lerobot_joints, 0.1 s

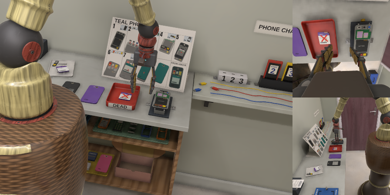R joints 27 28 37 86 1 29 -30, 540 -258 88, 1 0 -100, 4 -100 0, 63. Torso joints 373. Base. Camera -696 -459 831, 84 12 -53, 20 -98 9
{"j1.pos": 27.1, "j2.pos": 28.1, "j3.pos": 36.9, "j4.pos": 85.6, "j5.pos": 0.7, "j6.pos": 28.6, "j7.pos": -29.9, "grip.pos": 48, "t1.pos": 372.6, "forward.pos": 0.0, "left.pos": 0.0, "turn_left.pos": 0.0}

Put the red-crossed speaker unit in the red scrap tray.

{"j1.pos": 32.2, "j2.pos": 29.0, "j3.pos": 36.5, "j4.pos": 84.6, "j5.pos": 0.1, "j6.pos": 29.3, "j7.pos": -34.4, "grip.pos": 48, "t1.pos": 372.6, "forward.pos": 0.2, "left.pos": 0.0, "turn_left.pos": 0.0}
